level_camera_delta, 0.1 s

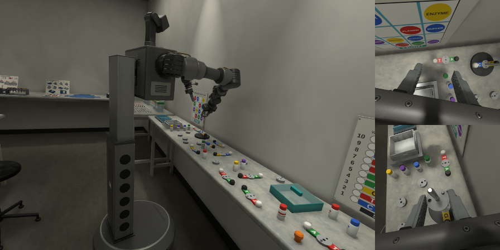R 168 269 1529, -27 75 61, 92 1 39, 41. L 70 182 1786, 41 91 4, 9 0 -100, 58. Base. Camera 467, 2 24 97, 100 -9 0

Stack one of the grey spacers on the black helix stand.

R500557500500500500494 L500500500
